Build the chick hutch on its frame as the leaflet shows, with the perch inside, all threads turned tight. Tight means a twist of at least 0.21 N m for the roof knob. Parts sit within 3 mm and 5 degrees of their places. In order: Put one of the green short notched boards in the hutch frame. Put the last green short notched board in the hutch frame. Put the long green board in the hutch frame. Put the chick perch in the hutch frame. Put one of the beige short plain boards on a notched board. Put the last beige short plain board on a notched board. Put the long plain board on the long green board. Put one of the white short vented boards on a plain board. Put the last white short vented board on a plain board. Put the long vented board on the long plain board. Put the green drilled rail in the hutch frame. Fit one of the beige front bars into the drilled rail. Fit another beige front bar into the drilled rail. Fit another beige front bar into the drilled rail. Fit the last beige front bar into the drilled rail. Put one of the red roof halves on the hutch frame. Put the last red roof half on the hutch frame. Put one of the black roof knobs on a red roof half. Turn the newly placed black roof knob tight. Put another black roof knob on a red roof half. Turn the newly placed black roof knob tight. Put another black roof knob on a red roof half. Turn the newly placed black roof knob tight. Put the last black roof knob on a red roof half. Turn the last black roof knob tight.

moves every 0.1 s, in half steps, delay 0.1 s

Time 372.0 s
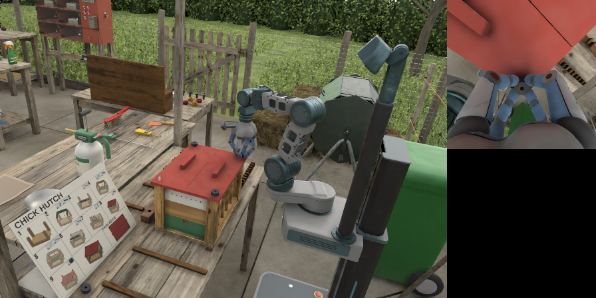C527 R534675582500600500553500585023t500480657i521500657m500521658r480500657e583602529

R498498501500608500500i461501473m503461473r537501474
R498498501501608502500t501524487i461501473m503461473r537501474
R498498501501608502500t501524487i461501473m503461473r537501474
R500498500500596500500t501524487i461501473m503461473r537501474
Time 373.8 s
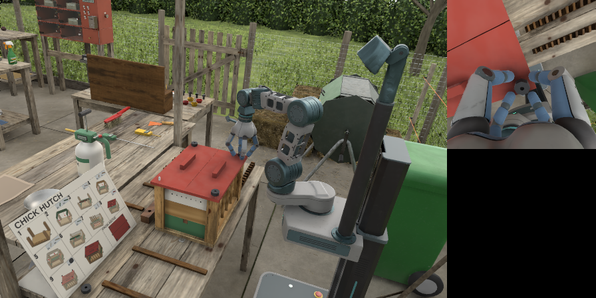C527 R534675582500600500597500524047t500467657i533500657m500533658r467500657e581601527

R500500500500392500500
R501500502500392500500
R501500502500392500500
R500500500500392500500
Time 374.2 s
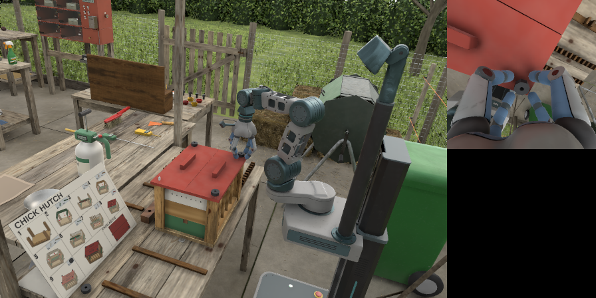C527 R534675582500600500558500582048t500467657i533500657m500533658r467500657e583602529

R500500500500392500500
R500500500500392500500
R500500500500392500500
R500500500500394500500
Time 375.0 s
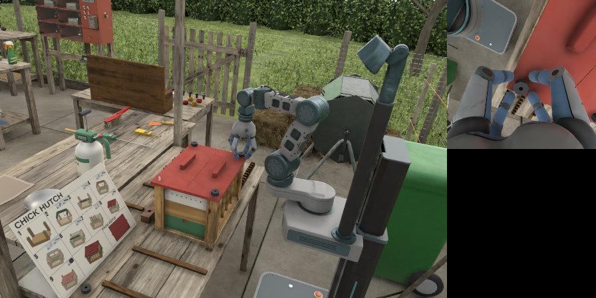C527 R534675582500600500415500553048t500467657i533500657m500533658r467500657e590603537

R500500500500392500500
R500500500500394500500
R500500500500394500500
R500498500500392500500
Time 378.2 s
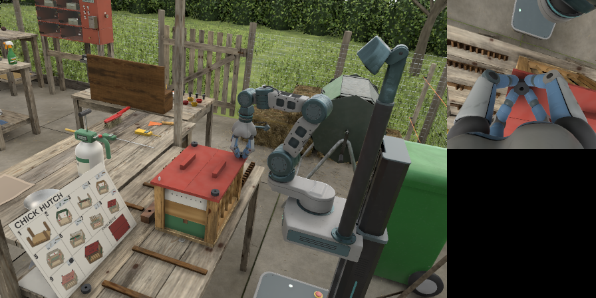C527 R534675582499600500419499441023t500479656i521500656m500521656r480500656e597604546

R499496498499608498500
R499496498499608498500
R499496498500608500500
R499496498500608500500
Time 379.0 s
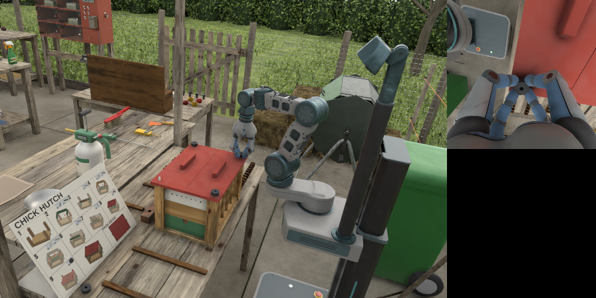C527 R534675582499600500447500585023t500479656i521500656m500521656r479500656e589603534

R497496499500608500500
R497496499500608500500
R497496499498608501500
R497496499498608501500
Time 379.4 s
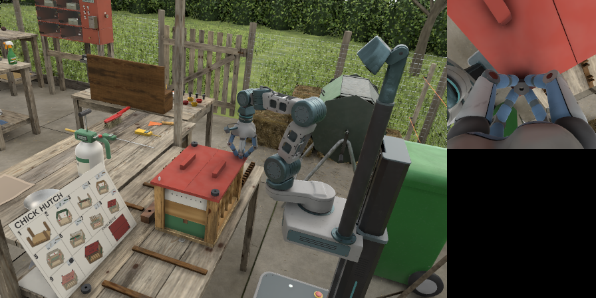C527 R534675582500600500525500597023t500479656i521500656m500521656r479500656e585602530

R497494499500608500500
R497494499500608500500
R497496499500608500500
R497496499500606500500
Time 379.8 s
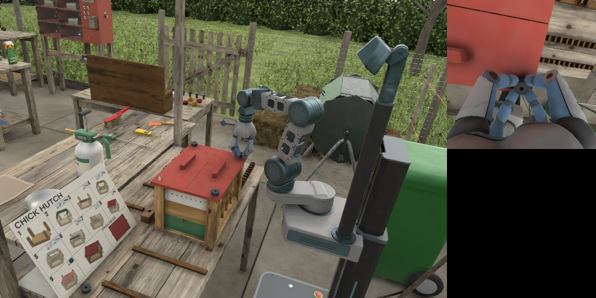C527 R534675582500600500588500548023t500479656i521500656m500521656r480500656e582602528

R498494501500606500500
R498494501500594500500
R498494501500556500500
hold
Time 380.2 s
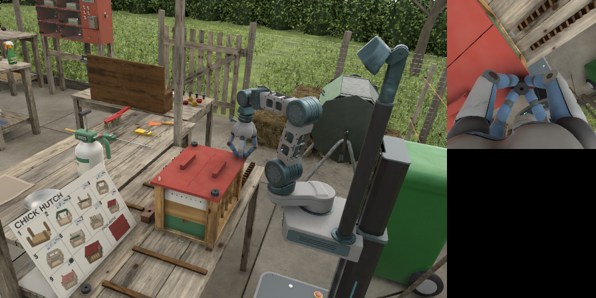C527 R534675582500600499598500478023t500479656i521500656m500521656r480500656e580601527

hold
Rt500520489i467500479m500467479r531500480
Rt500509495i484500492m500484492r515500492
R500494500501496502500t500499500i501500500m500501500r499500500
R500494500501490502500t500498500i503500500m500503500r497500500
R498496501500472500500t500496500i504500500m500504500r496500500
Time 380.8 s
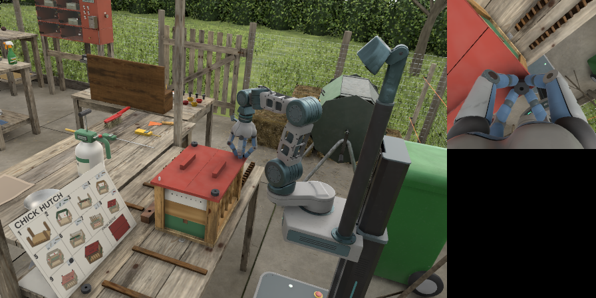C527 R534675582500600500597500476025t500478656i523500657m500522657r478500656e580601526

R500498500500452500500t500490500i509500500m500510500r490500500
R500500500500426500500t500491501m500510500
R500500500500404500500m500507500r493500501
R500500500500394500500
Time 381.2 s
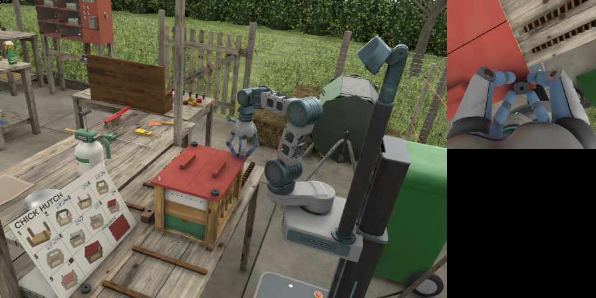C527 R534675582500600500599500511043t500469657i530500657m500531657r470500657e581601527

R500500500500392500500
R500500500500392500500
R500500500500392500500i501500500
R500500500500392500500
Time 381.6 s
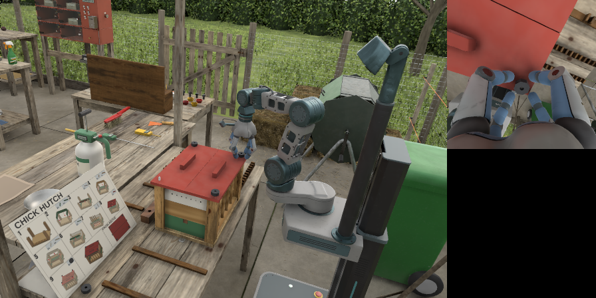C527 R534675582500600500561500579047t500467657i533500657m500534657r467500657e583602529

R502500499500392500500t500499500
R500500500500394500500
R500500500500394500500
R500500500500392500500
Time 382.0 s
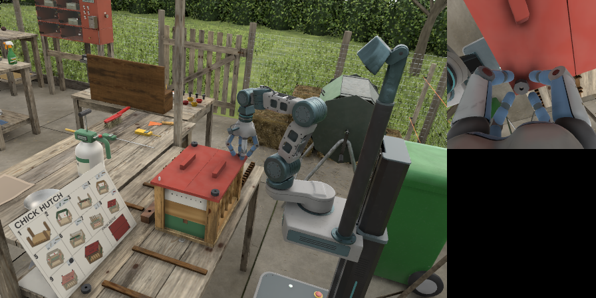C527 R534675582499600500485500599048t500467657i534500657m500534657r467500657e586603532

R501500502500392500500
R501500502500392500500
R500500500500394500500
R500500500500394500500
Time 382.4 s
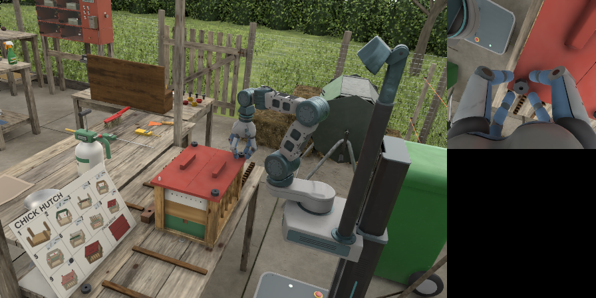C527 R534675582499600500417499556048t500466657i534500657m500534657r467500657e590604536

R500500500500392500500
R500500500500392500500
R500500500500392500500e513500525
R500500500500394500500
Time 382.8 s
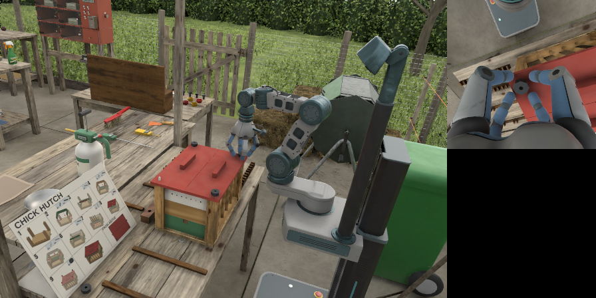C527 R534675582499600500402499479048t500466657i534500657m500534657r467500657e595604542

R500500500500394500500
R501498502500392500500
R500498500500392500500
R500500500500394500500
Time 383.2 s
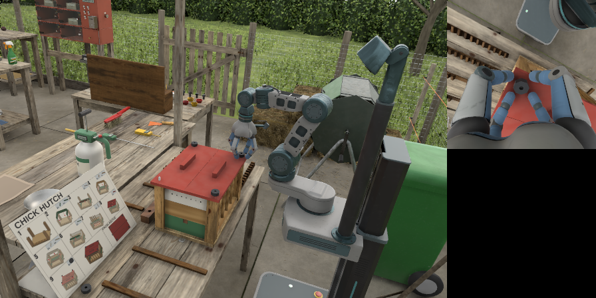C527 R534675582500600500448500415048t500466657i534500657m500534657r467500657e598604549

R500500500501394502500
R500500500501392502500
R500500500500400500500
R500500500500438500500
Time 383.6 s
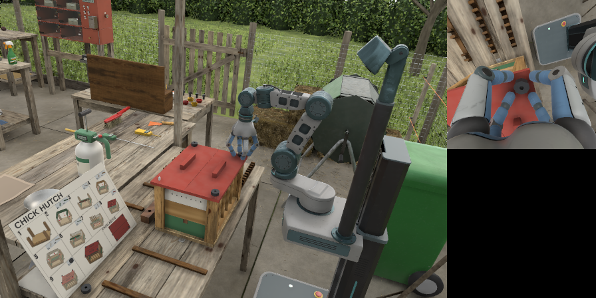C527 R534675582500600500526500403048t500466657i534500657m500534657r467500657e602604556

R500500500500478500500
hold
hold
Rt500505500i495500500m500495500r506500500
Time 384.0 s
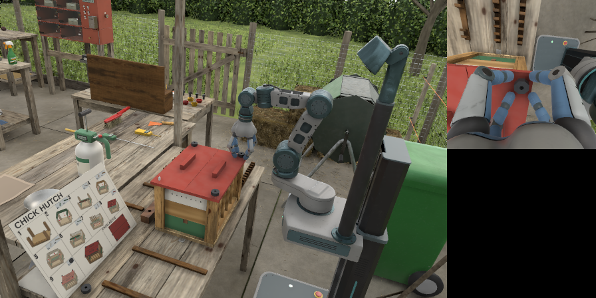C527 R534675582500600500552500414048t500466657i534500657m500534657r467500657e602604559

Rt500511500i489500500m500489500r512500500
Rt500511500i489500500m500489500r512500500
Rt500510500i490500500m500490500r505500500
Rt500505500i496500500m500496500r505500500
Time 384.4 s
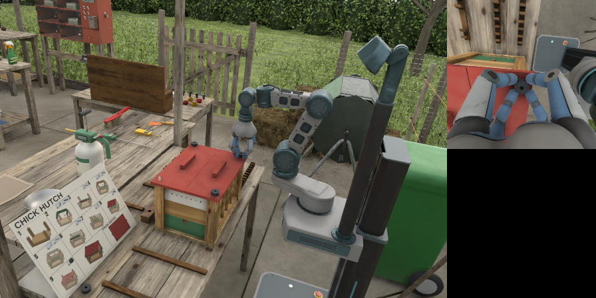C527 R534675582500600500551500414028t500477657i524500657m500524657r477500658e602604559

Rt500501499i499500499m500499499r503500499
Rt500510494i485500492m500485492r517500491
Rt500519489i471500483m500472483r529500482
R500500500500504500500i472500484r528500483
R500498500500522500500t500517491i473500485m500474485r527500484e496502486
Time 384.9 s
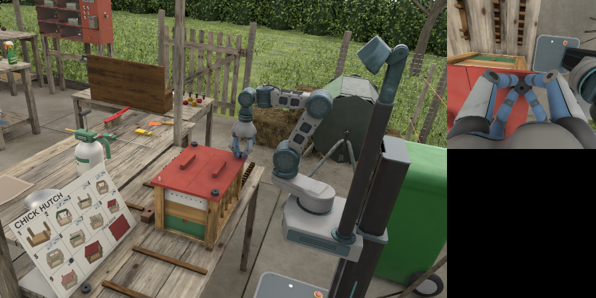C527 R534675582500600500551500414024t500479656i522500657m500522656r480500657e602604559

R500498500500546500500
R500498500500574500500
R500498500500596500500t500518490i472500483m500473484r528500483
R500498500500606500500t500520489i468500480m500469481r532500480
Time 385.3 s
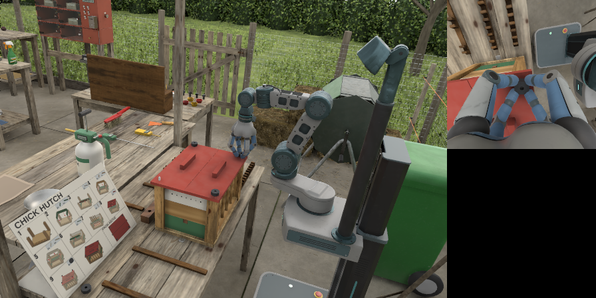C527 R534675582500600500520500402023t500479656i522500657m500521656r480500657e601604555

R500498500500608500500t500523487i465500477m500466478r535500477
R499498498500608500500t500524486i464500475m500465476r537500475
R499498498500608500500
R499498498500608500500i464500476
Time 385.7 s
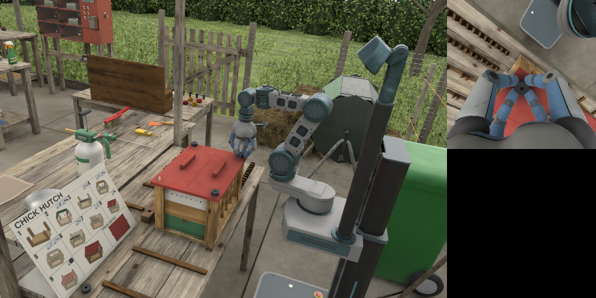C527 R534675582500600500443499418023t500479656i522500657m500521656r480500657e598604548

R499498498500608500500e477498464
R499498498499608498500
R499498498499608498500
R499498498500608500500
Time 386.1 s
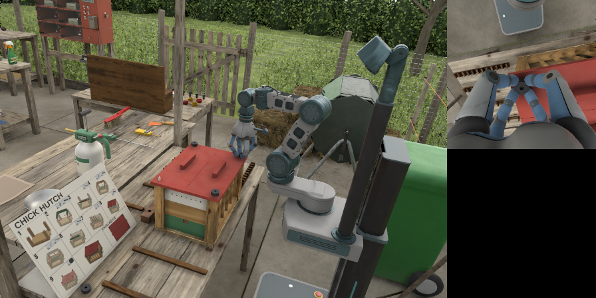C527 R534675582500600500401500485023t500479656i522500656m500521656r480500657e594604541

R499498498500608500500
R499498498500608500500
R497498499500608500500
R497498499500608500500
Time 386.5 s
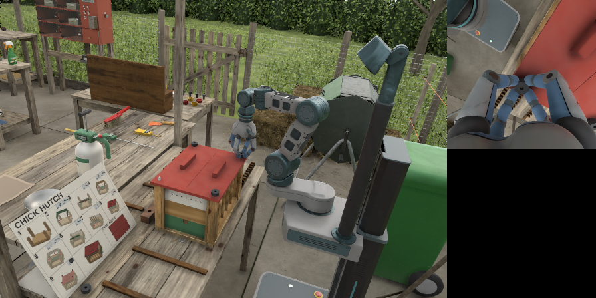C527 R534675582500600500421500562023t500479656i522500656m500521656r480500657e589603535

R497498499500608500500
R497498499500608500500
R497498499500608500500
R497498499500608500500
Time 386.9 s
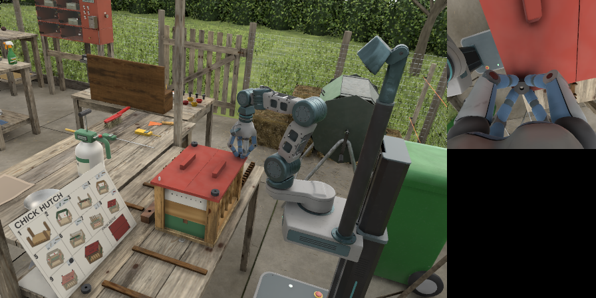C527 R534675582500600500491500600023t500479656i522500656m500521656r480500657e586602531

R497498499500608500500
R497498499500608500500
R498498501500608500500
R498498501501608502500
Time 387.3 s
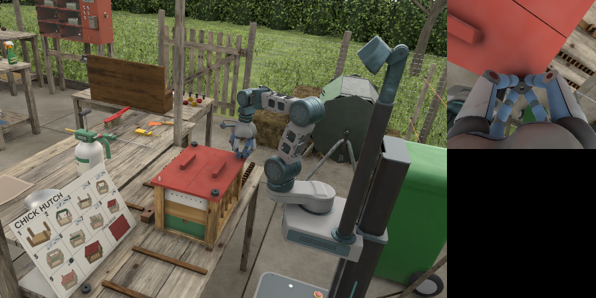C527 R534675582500600500566500575023t500479656i522500656m500521656r480500657e582602529

R498498501501608502500
R498498501500608500500
R498498501500600500500
R498498501500562500500
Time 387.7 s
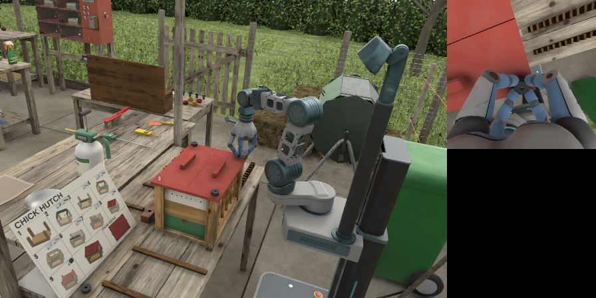C527 R534675582500600500600500503023t500479656i522500656m500521656r480500657e580601527

R500498500500522500500
hold
hold
Rt500518490i470500482m500471483r530500481
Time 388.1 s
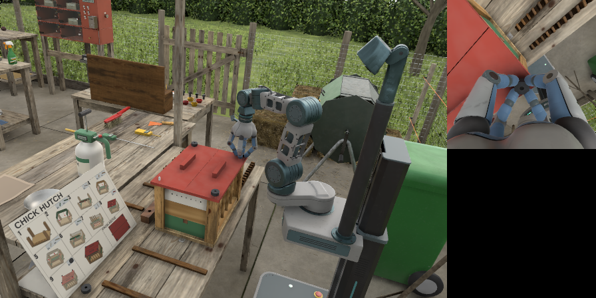C527 R534675582500600500597500476023t500479656i522500656m500521656r480500657e579601526

Rt500516492i473500485m500475486r527500484
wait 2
Rt500508496i486500493m500487494r514500493
Rt500500499i500500499m500499500r501500500
R498498501500498500500t500498500i502500500m500502500r498500500
R498498501500492500500t500496500i504500500m500504500r496500500
R500498500500474500500t500491500i509500500m500509499r489500499
R500500500500452500500t500491501i509500500m500510500r489500500
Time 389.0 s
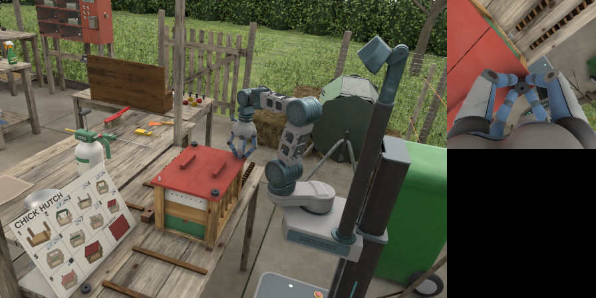C527 R534675582500600500598500478029t500476656i525500657m500524657r477500657e579601526

R500500500500426500500i506500500m500507500r493500500
R501500502500404500500m500503501
R500500500500394500500
R500500500500392500500
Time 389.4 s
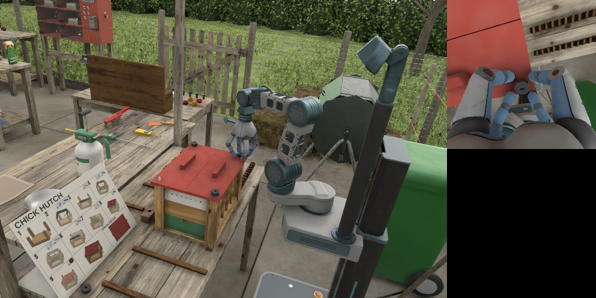C527 R534675582500600500595500530047t500468657i533500657m500533657r467500657e581601527

R500500500500392500500
R500500500500392500500
R501500502500392500500
R501500502498392501500
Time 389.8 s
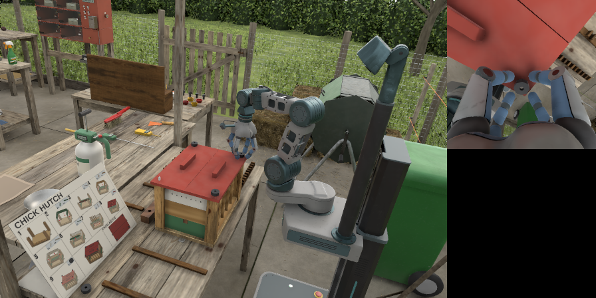C527 R534675582500600500543500590047t500467657i533500657m500533658r467500657e583602529

R500500500498392501500
R500500500500392500500
R502500499500392500500
R500500500500392500500
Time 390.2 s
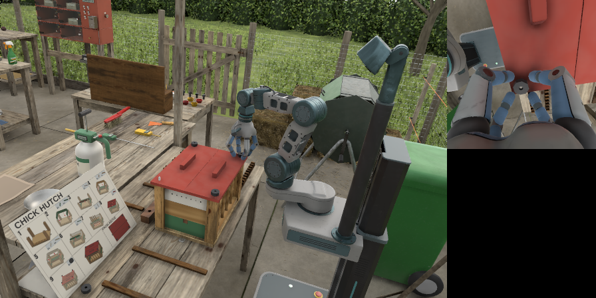C527 R534675582500600500464500593047t500467657i533500657m500533658r467500657e587603533

R500500500500392500500
R500500500500392500500
R500500500500392500500
R501500502500392500500
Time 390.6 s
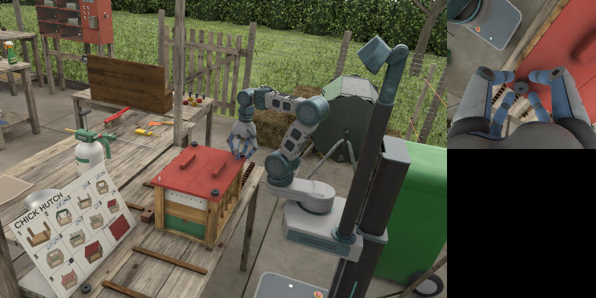C527 R534675582500600500407500538047t500467657i533500657m500533658r467500657e591604537

R501500502500392500500
R500498500500392500500
R500498500500392500500e515502524
R500500500500392500500
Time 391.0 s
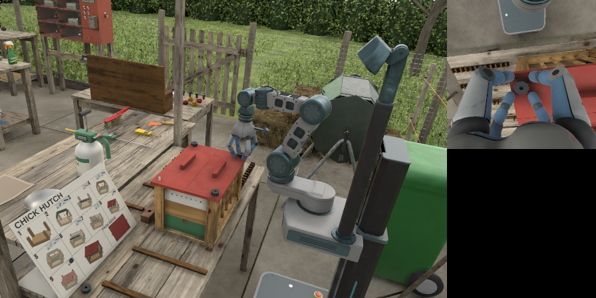C527 R534675582500600500409500458047t500467657i533500657m500533658r467500657e595604544

R500500500500392500500
R500500500500400500500
R500500500500438500500
R500500500500478500500
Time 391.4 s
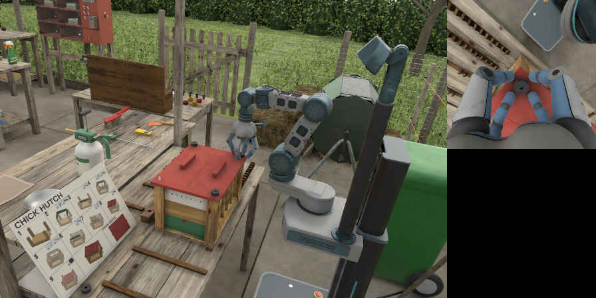C527 R534675582500600500466500406047t500467657i533500657m500533658r467500657e599604550

hold
hold
hold
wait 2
R500502500
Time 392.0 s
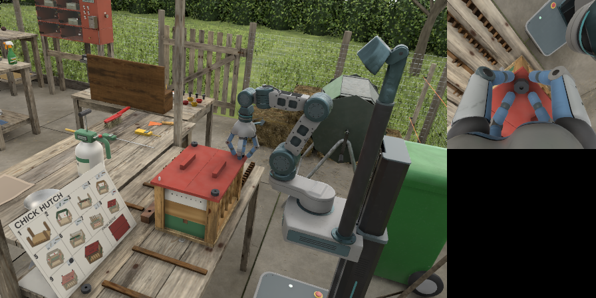C527 R534675582500600500476500403047t500467657i533500657m500533658r467500657e599604551

hold
hold
hold
Rt500511500i489500500m500488500r511500500
Rt500512500
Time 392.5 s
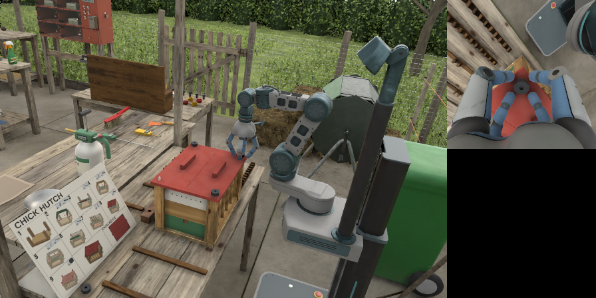C527 R534675582500600500476500403046t500468657i533500657m500533658r468500657e599604551

Rt500511500i489500500m500488500r512500500
Ri496500500m500494500r505500500
Rt500502499i499500500m500498499r501500500
Rt500511494i485500492m500484491r515500492
Rt500519489i473500485m500472483r527500484
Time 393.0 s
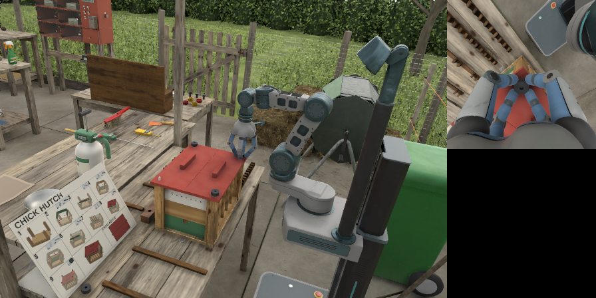C527 R534675582500600500476500403026t500477658i523500658m500523658r477500658e599604551

Rt500523487i468500480m500467479r532500479
R499498498500512500500t500525486i466500478m500464476r535500477
R499498498500534500500t500525485i465500476m500464475r535500476
R499498498500558500500
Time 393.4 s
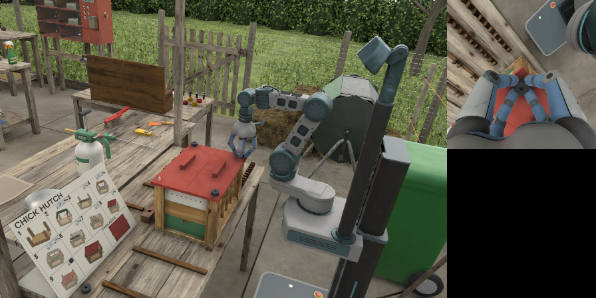C527 R534675582500600500472500404023t500479657i521500657m500521657r479500657e599604551

R499498498500582500500
R499498498500596500500
R499498498500600500500
R499498498500602500500
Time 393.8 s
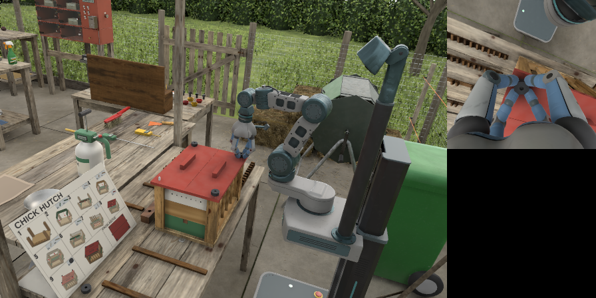C527 R534675582500600500425500434023t500479657i521500656m500521657r479500657e596604546

R499498498500602500500
R499498498500602500500
R499498498500602500500
R497498499500600500500
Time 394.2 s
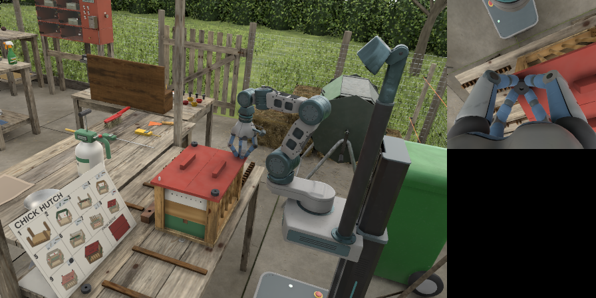C527 R534675582500600500400500504023t500479657i521500656m500521657r479500657e593604540

R497498499500600500500
R497498499500600500500
R497498499500602500500
R497498499500602500500
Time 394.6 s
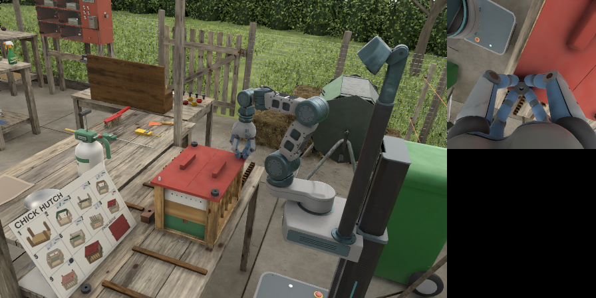C527 R534675582500600500430500571023t500479657i521500656m500521657r479500657e589603535

R497498499500600500500
R497498499500586500500
R497498499500562500500
R497498499500544500500
